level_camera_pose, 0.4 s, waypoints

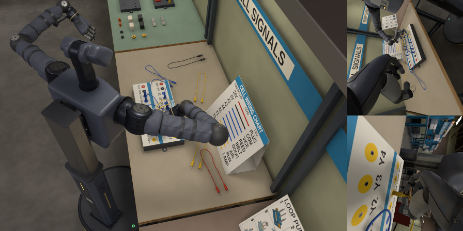R -106 1303 948, -71 60 38, -50 -4 -87, 9, tips 15 30 107, 18 62 108, 7 44 63, -10 42 56, -22 41 51. L -445 1095 1406, 52 83 23, -45 3 89, 13, tips 18 -28 107, 17 -67 108, 6 -43 75, -10 -40 66, -22 -39 60. Base. Camera 1385, 1 79 61, 100 -1 0
R474826487429560538450496413009t500500500i500500500m500500500r500500500l500500500 L389774602552583523455503589013t500500500i500500500m500500500r500500500l500500500 B500500500

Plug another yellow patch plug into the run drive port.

R488809477442574533441489420013t502498500i499506500m500499511r500497508l501498508 L389774601552583523455503589013l500499499
